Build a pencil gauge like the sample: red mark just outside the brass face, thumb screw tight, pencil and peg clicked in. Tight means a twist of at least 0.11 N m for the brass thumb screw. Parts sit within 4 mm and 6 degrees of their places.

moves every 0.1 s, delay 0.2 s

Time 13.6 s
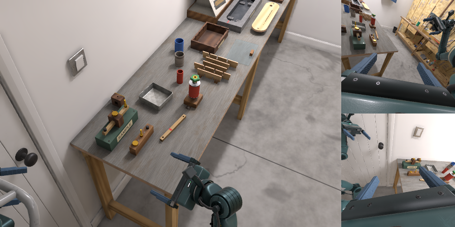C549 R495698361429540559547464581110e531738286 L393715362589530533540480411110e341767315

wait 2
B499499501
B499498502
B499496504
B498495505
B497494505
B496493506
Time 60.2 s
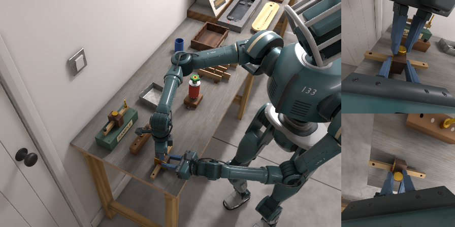C549 R493772425502600501507499600025e513709497 L496780423415534541543499590036e616763399

R501502500502558499500e500499497
R501502500501558499500
R501502500501557500500
R501502500501553500500
R501502499501534499500
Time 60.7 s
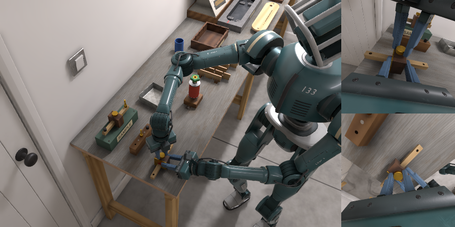C549 R493772426502600501592498539025e513710497 L496780423415534541543499590036e616762399

hold
hold
hold
R500500500500500500500
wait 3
R500501499500493499510
R500502499500483499507
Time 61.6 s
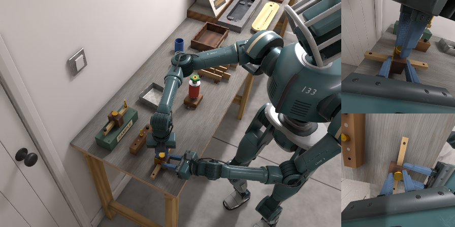C549 R493772426502600501600498498025e513711497 L496780423415534541543499590036e616763399

R500502499500466499500
R500501500499451500500
R500500500499444500500
R500500501499442500500
R500500500499442500500
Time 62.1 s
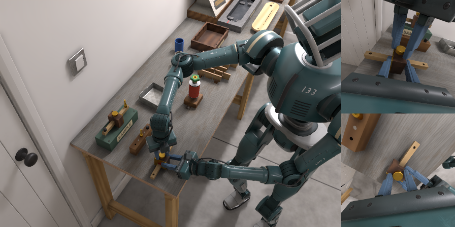C549 R493772425502600501589497545032e513711497 L496780423415534541543499590036e616763399

R500500500500442500500
R500500499500442500500
R500500500499442499500
R499500500499442499500
R499500500499442500500
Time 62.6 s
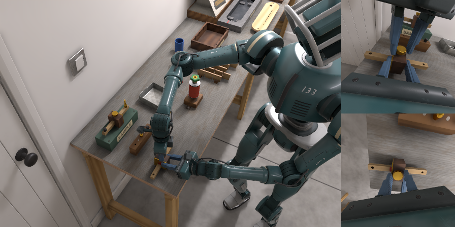C549 R493772425502600502499498600032e513709496 L496780423415534541543499590036e616763399

R500500500499442500500
R500500500499442500500
R500499500499442500500
R500500500499442500500
R500500500499442499500
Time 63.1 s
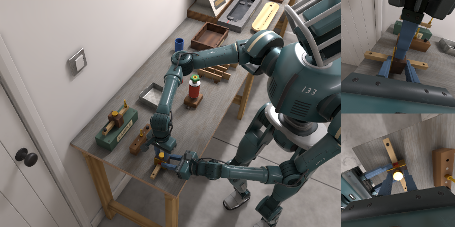C549 R493772425502600501410501544032e513708496 L496780423415534541543499590036e616763399

R500500500500443499500
R500500500500443500500
R500500500499442500500
R499500500499442500500
R499500500499442500500
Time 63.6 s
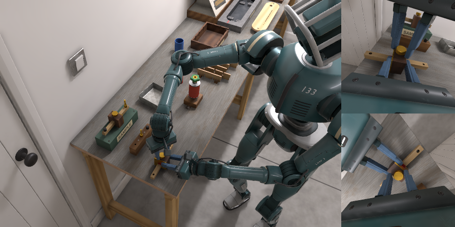C549 R493772425502600502420503441032e513708496 L496780423415534541543499590036e616763399

R500500500499442499500
R500500500499442499500e499495498
R500500500499442500500
R500500500499442500500
R499500500500442500500
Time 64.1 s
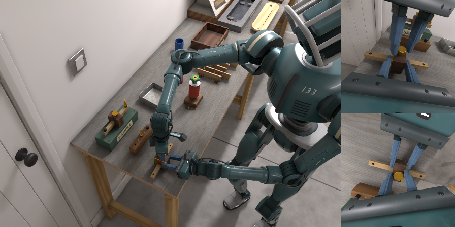C549 R493772425503600501517501402032e513706496 L496780423415534541543499590036e616763399

R499500500500446500500
R500500500500467500500
R500500500500489500500
hold
hold
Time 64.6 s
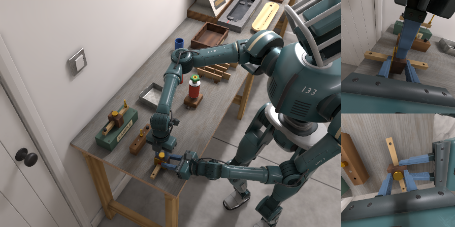C549 R493772425502600502590499456032e513705496 L496780423415534541543499590036e616763399

R500500500500507500486
R500500500500516500500
R500501500500533500500
R500501500501549500500
R500501500501557500500
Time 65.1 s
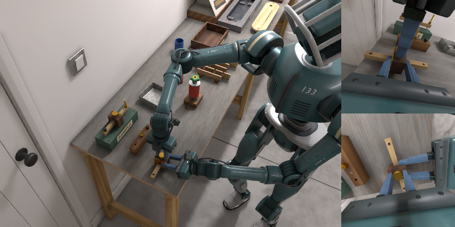C549 R493772425502600501585499448025e513706496 L496780423415534541543499590036e616763399

R500501500501558500500
R500501500501558500500
R500501500501558500500
R500501501501558500500
R500501501502558500500e500498499
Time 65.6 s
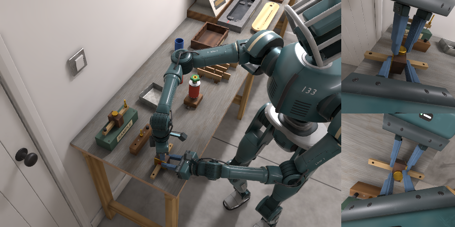C549 R493772425502600501499501400024e513707496 L496780423415534541543499590036e616763399

R500501501502558500500
R500501501502558500504
R500501501501558499500
R500501501501558499500
R500501501502558499500
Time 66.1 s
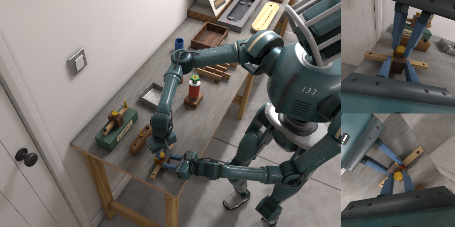C549 R493772425502600501410502456024e513707497 L496780423415534541543499590036e616762399

R500501501502558499500
R501501501501558500500
R501501501501558500500
R501501500501558500500
R500501500501558500500
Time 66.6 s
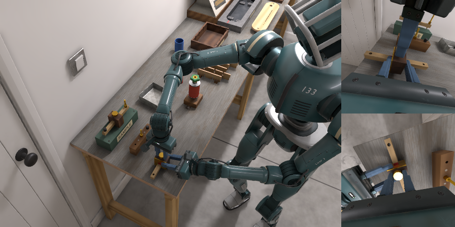C549 R493772425502600501420501560025e513708497 L496780423415534541543499590036e616762399

R501501500501558499500e500499500
R501501500501558499500
R501501500502558500500
R501501500502558500500
R501501500501557499500
